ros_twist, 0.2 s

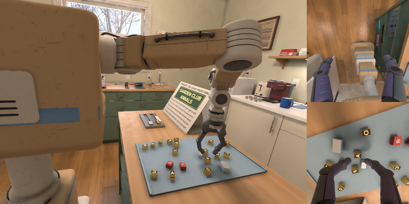R -5 -623 66, 0 0 -100, 33 94 0, 33, tips 0 -25 146, 0 25 147. L 400 89 281, 0 0 -100, 0 -100 0, 126, tips 0 75 146, 0 -74 147. Base. Camera -433 -235 416, 92 -28 -27, -28 -96 6

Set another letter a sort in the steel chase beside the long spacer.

right_twist: {linear: {x: -0.008, y: -0.002, z: -0.073}, angular: {x: 0.00, y: 0.00, z: 0.00}}
right_gripper: {position: 0.032}
right_thumb: {thumb_x: 0.000, thumb_y: 0.000, thumb_z: 0.000}
right_index: {index_x: 0.000, index_y: 0.000, index_z: 0.000}
left_twist: {linear: {x: 0.000, y: 0.000, z: 0.000}, angular: {x: 0.00, y: 0.00, z: 0.00}}
left_gripper: {position: 0.126}
left_thumb: {thumb_x: 0.000, thumb_y: 0.000, thumb_z: 0.000}
left_index: {index_x: 0.000, index_y: 0.000, index_z: 0.000}
cmd_vel: {linear: {x: 0.000, y: 0.000}, angular: {z: 0.00}}
